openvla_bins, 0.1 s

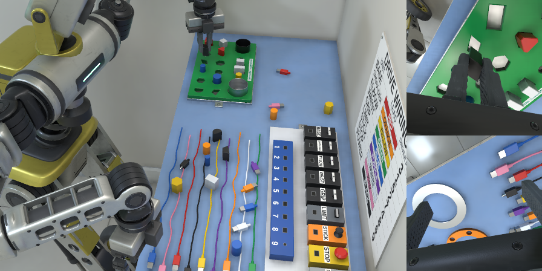R -119 233 942, 0 72 69, 36 -64 68, 110. L 5 -280 1563, 0 72 69, 97 -17 17, 15. Base. Camera 1800, 0 -72 -69

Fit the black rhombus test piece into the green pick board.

128 128 128 128 128 128 255 128 128 128 128 128 128 0 128 128 128
